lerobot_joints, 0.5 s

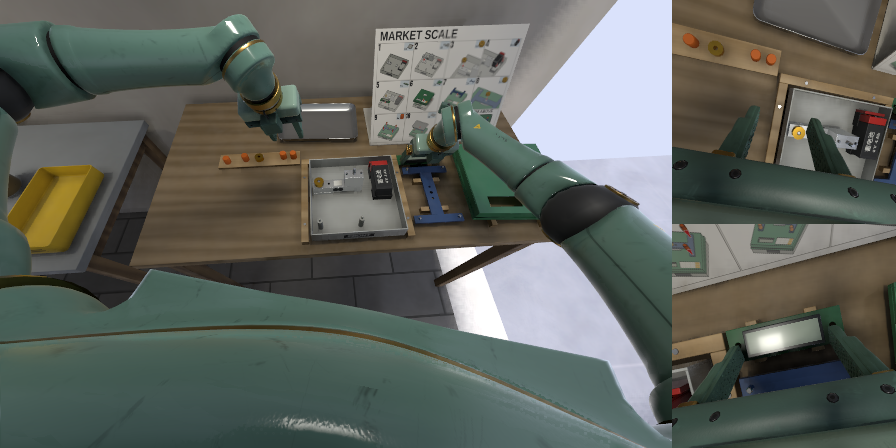R joints 67 17 -71 52 -145 70 2, 658 -154 32, 36 9 -93, 25 -97 0, 96. L joints 94 48 -96 110 -137 88 55, 518 204 191, 34 -3 -94, 22 -97 11, 54. Torso joints 351. Base. Camera 123 12 566, 44 8 -90, 19 -98 0
{"right_j1.pos": 67.2, "right_j2.pos": 16.5, "right_j3.pos": -71.5, "right_j4.pos": 51.6, "right_j5.pos": -145.0, "right_j6.pos": 69.5, "right_j7.pos": 2.3, "right_grip.pos": 87, "left_j1.pos": 94.5, "left_j2.pos": 47.5, "left_j3.pos": -95.8, "left_j4.pos": 110.4, "left_j5.pos": -137.1, "left_j6.pos": 87.6, "left_j7.pos": 54.9, "left_grip.pos": 49, "t1.pos": 350.5, "forward.pos": 0.0, "left.pos": 0.0, "turn_left.pos": 0.0}

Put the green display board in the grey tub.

{"right_j1.pos": 67.3, "right_j2.pos": 16.4, "right_j3.pos": -71.5, "right_j4.pos": 51.3, "right_j5.pos": -144.8, "right_j6.pos": 69.6, "right_j7.pos": 2.1, "right_grip.pos": 66, "left_j1.pos": 94.5, "left_j2.pos": 47.5, "left_j3.pos": -95.8, "left_j4.pos": 110.4, "left_j5.pos": -137.1, "left_j6.pos": 87.6, "left_j7.pos": 54.9, "left_grip.pos": 49, "t1.pos": 350.5, "forward.pos": 0.0, "left.pos": 0.0, "turn_left.pos": 0.0}
